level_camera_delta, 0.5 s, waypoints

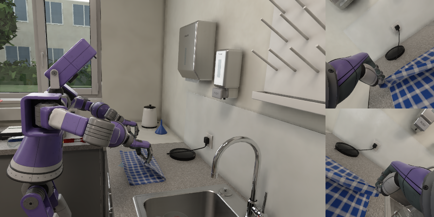R -64 488 1106, 30 95 9, 91 -31 26, 0, tips 17 43 122, 21 52 125, 3 47 126, -12 47 122. L -174 491 1493, 30 95 9, -91 32 -27, 0, tips 14 -39 125, 22 -49 125, 4 -50 125, -13 -47 122. Camera 1524, 1 19 98, 100 -4 0

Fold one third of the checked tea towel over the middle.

R466538490499500503500t500514494i499490496m501493497r500500500 L468532491499500502500t504468485i497517493m500507496r500499500
